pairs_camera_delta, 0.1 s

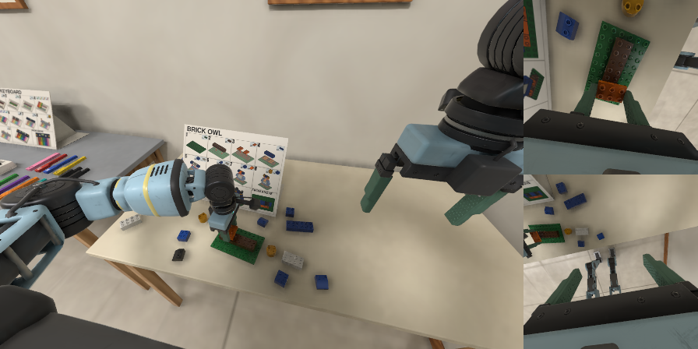R 222 51 260, 0 76 65, 98 12 -14, 110. L -101 178 556, 0 76 65, -26 63 -73, 47. Base. Camera 568, 0 -76 -65

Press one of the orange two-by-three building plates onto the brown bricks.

R: position x=+0 y=+0 z=+0 | L: position x=+37 y=+19 z=-7 rotation rx=+0.0 ry=+4.9 rz=+4.2 grip=-9 | base forward=+0 left=+0 turn_left=+0.0
